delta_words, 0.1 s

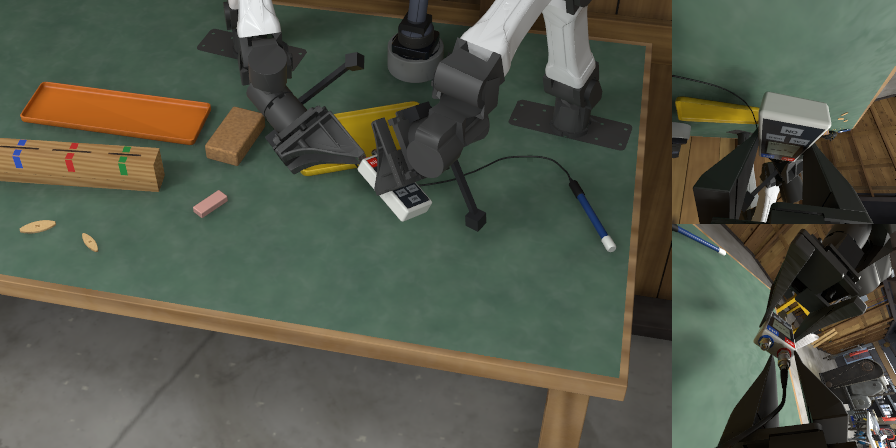R -6 1112 1212, 59 25 -77, -18 -89 -43, 26. L 45 1133 1166, -61 69 39, -72 -28 -64, 55. Camera 1250, -3 72 69, 100 4 0

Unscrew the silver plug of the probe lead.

R left 1 down 1 near 1 tipaway 4 cw 2 tipright 5 close 22 L right 0 tipaway 0 close 10
